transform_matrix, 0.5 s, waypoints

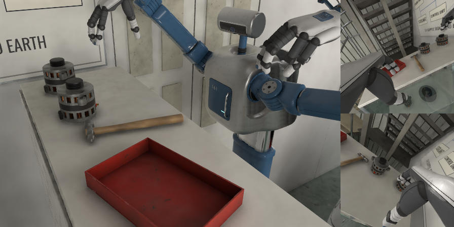R 697 6 206, 0 0 -100, 100 0 0, 136, tips 21 -15 175, 30 148 177, 6 149 178, -18 150 173, -40 147 146. L 440 549 205, 32 -26 -91, -94 1 -33, 84, tips 22 -14 177, 33 -122 178, 9 -118 178, -14 -57 94, -30 -55 85. Camera 1103 1092 490, -45 -76 -47, -86 51 0
right matrix: 0.001 1.000 -0.002 0.697 1.000 -0.001 -0.004 0.006 -0.004 -0.002 -1.000 0.206; gripper: 0.136; thumb: 0.021 -0.015 0.175; index: 0.030 0.148 0.177; middle: 0.006 0.149 0.178; ring: -0.018 0.150 0.173; little: -0.040 0.147 0.146
left matrix: -0.095 -0.943 0.318 0.440 -0.967 0.011 -0.256 0.549 0.238 -0.332 -0.913 0.205; gripper: 0.084; thumb: 0.022 -0.014 0.177; index: 0.033 -0.122 0.178; middle: 0.009 -0.118 0.178; ring: -0.014 -0.057 0.094; little: -0.030 -0.055 0.085

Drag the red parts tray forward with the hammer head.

right matrix: 0.000 1.000 -0.002 0.696 1.000 0.000 -0.001 0.006 -0.001 -0.002 -1.000 0.206
left matrix: -0.105 -0.913 0.393 0.469 -0.951 -0.024 -0.309 0.548 0.292 -0.406 -0.866 0.180; gripper: 0.058; thumb: 0.022 -0.025 0.177; index: 0.033 -0.106 0.178; middle: 0.009 -0.104 0.178; ring: -0.014 -0.058 0.094; little: -0.030 -0.055 0.086
